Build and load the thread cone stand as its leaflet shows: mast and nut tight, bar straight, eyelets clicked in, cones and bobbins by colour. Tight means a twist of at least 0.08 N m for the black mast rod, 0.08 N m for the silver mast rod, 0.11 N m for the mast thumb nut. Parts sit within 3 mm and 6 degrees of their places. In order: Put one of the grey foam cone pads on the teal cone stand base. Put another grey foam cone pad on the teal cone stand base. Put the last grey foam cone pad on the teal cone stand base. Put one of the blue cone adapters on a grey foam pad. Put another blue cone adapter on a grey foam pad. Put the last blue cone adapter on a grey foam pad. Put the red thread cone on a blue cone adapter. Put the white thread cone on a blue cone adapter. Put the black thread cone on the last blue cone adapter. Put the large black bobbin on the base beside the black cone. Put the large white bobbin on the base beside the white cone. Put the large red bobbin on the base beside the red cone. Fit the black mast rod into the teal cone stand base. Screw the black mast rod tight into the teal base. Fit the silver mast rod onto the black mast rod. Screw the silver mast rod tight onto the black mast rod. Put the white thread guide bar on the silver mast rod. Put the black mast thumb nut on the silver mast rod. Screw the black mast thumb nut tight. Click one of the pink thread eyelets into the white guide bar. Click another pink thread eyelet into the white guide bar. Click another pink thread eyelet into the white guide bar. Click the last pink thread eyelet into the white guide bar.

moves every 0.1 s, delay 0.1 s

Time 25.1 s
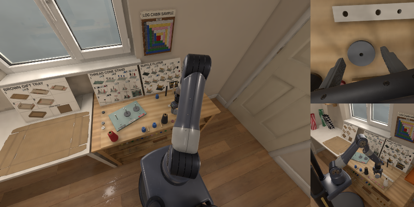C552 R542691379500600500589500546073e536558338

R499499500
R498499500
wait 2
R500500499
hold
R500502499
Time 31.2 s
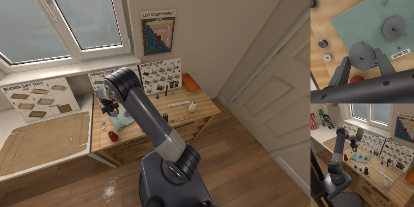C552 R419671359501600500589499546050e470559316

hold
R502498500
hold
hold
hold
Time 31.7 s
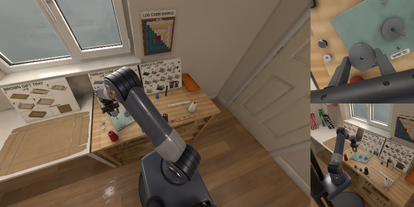C552 R420671359501600500589499546050e471559316

R501502500
R501505500
R501506500
R501505499
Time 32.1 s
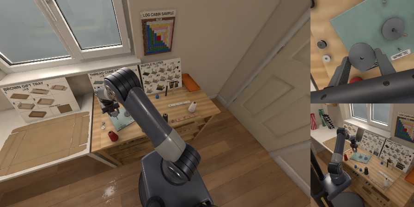C552 R420673359501600500589499546050e470560317

R501504499
R501505499
R501512500
R501519500
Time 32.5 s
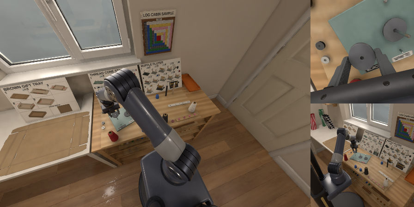C552 R420676359501600500589499546050e469562318

R501523500
R501524499
R501524499
R501522500
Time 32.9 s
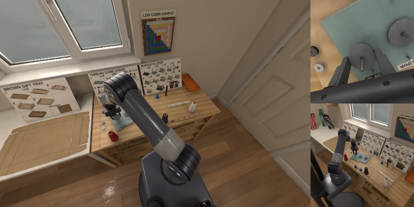C552 R420687359501600500589499546050e466568320

R501516500
R501508499
R501503499
hold
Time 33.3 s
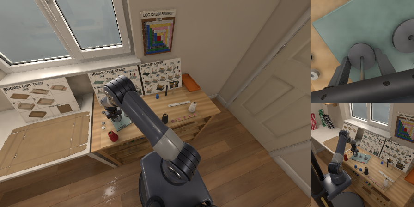C552 R420692359501600500589499546050e464571321

hold
R501500500500500500520
hold
hold
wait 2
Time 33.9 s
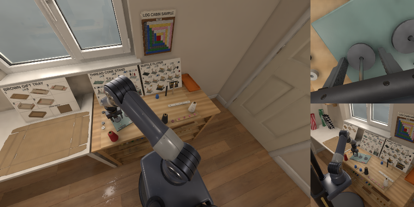C552 R420692359501600500589499546070e464571322

hold
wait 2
R501489499
R501476499
R502461499
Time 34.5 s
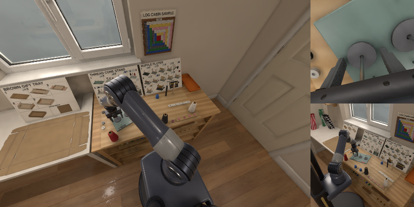C551 R421683361501600500588499547070e467564322

R507454498500500500497
R526465495500502500500
R545483492500503500495
R555497491500503500500
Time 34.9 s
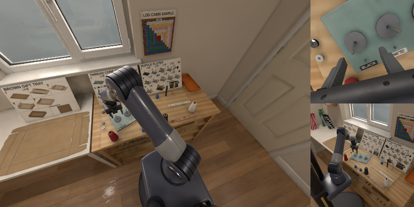C552 R427674358500600500590499544064e472558317

R557503490500504500496
R558505490500504500500
R558505490500504500497
R558505490500504500500
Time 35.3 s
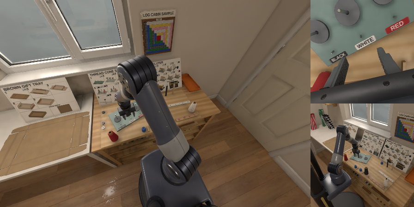C552 R452675353500600500592500539057e484549315

R558505490500504500497
R558505490500503499500
R558505490500503499497
R555505491500504500500
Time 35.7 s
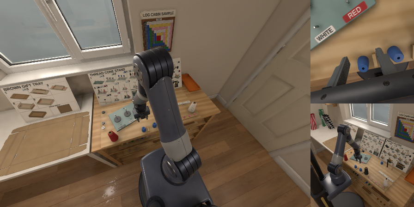C552 R477677349500600500594500534051e495543316

R551506492500504500500
R536511494
R519514496500501499500
R507510499
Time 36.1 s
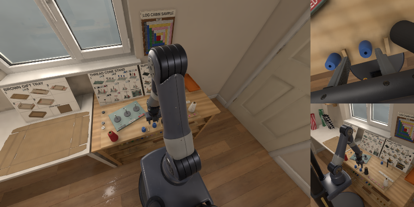C552 R495681345499600500595501530051e505542319

R502503500
hold
hold
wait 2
R499500500
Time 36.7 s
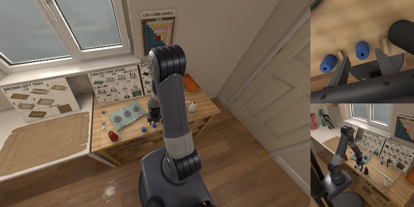C552 R496683345500600500595500530051e505543321

R499501500
hold
hold
hold
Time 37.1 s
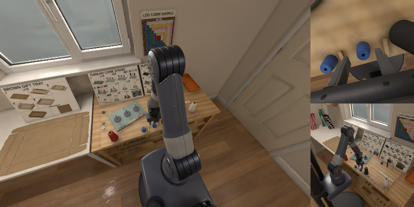C552 R495683345500600500595500530051e505544321

R502506499
R503514499
R502520500
R501521500
R501517499
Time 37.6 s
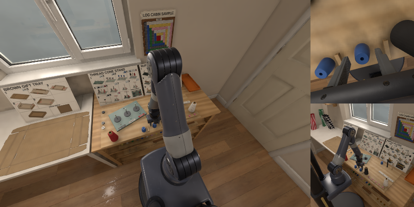C552 R496690345500600500595500530051e503549328

R501511500
R500505500
hold
hold
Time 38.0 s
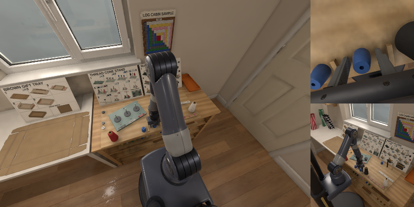C552 R496694345500600500595500530051e502552330

hold
R501500500500500500475
hold
hold
hold
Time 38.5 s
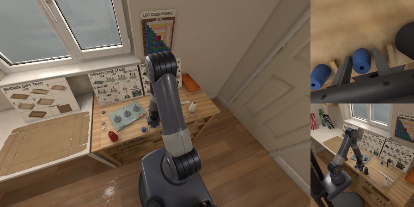C552 R496694345500600500595500530035e502552330

hold
hold
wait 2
R500489500
R498478502
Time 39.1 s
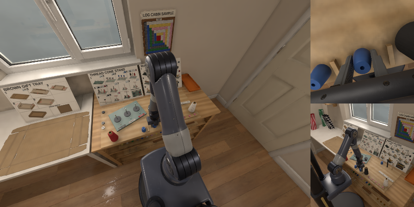C552 R496693346500600500595500530035e502551329

R489471510
R479468520
R470473529
R465480535
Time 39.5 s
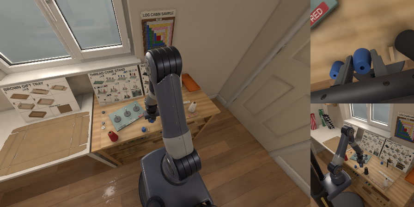C552 R487680354500600500595500530034e502544321

R463484537
R462484538
R463484537
R463484537
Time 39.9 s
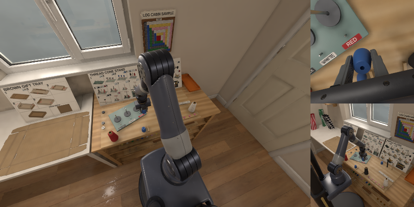C552 R471673371500600500595500530034e496548323

R464484536
R467486533
R477495523
R487504513
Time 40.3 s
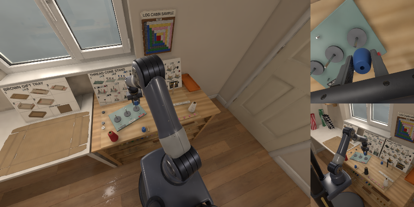C552 R457669385500600500595500530034e490555328

R495505506500500501500
hold
hold
hold
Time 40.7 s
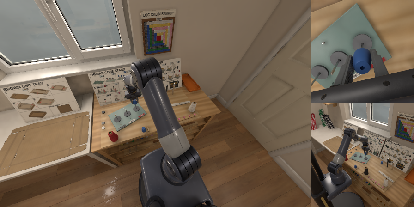C552 R455670386500600500595500530034e489557330

hold
hold
R502498498
hold
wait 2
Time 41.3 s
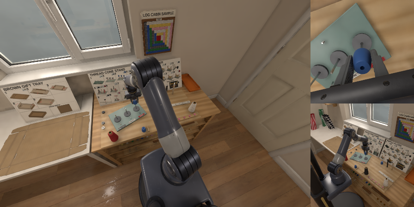C552 R456670386500600500595500530034e490557329

R501501500
R500503500
R500504500
R499504499
R500504499
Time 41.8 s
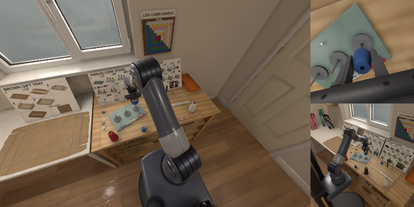C552 R455671386500600500595500530034e489558330

R501504500
R501505500
R501505499
R501503499
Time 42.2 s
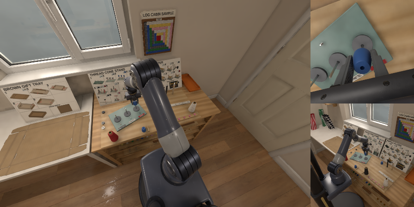C552 R455674386500600500595500530034e488559331

hold
hold
R500507499
R500515499
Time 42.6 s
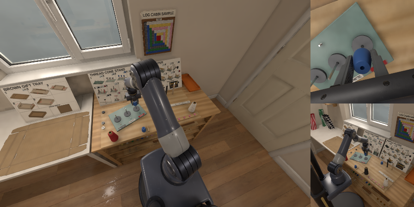C552 R455675386500600500595500530034e488559331

R501521500
R501523500
R501522499
R500518499
